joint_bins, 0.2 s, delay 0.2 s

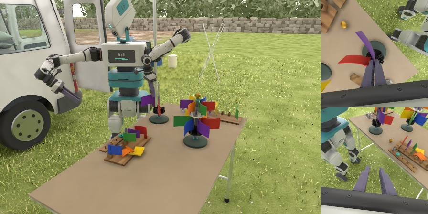R joints 82 55 -85 74 -49 87 -92, 475 -235 1002, -22 67 -71, 95 31 0, 31. L joints -43 134 40 135 -73 70 9, 299 249 983, -8 15 -99, -88 -48 0, 5. Torso joints 403. Base. Camera 1844 446 1527, -92 -9 -38, -9 100 -1

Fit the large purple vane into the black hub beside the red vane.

128 128 128 129 128 128 128 63 128 128 128 128 128 128 128 0 128 128 128 128
